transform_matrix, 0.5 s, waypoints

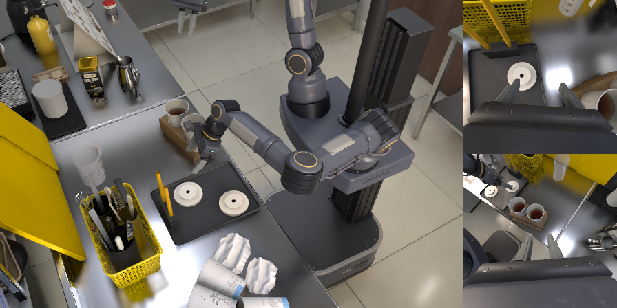R 418 -419 1136, 40 36 -84, 68 -74 0, 30. L 561 -46 919, 49 -14 -86, -20 -98 5, 82. Base. Camera 831 863 2009, -27 -60 -75, -90 43 -2
right matrix: 0.619 0.676 0.399 0.418 0.570 -0.737 0.364 -0.419 0.540 0.002 -0.842 1.136; gripper: 0.030
left matrix: 0.851 -0.198 0.486 0.561 -0.147 -0.979 -0.141 -0.046 0.504 0.048 -0.862 0.919; gripper: 0.082
base: 0.000 0.000 0.000

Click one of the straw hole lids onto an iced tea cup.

left matrix: 0.842 -0.003 0.540 0.585 -0.005 -1.000 0.001 0.001 0.540 -0.004 -0.842 0.878; gripper: 0.073
base: 0.000 0.000 0.001
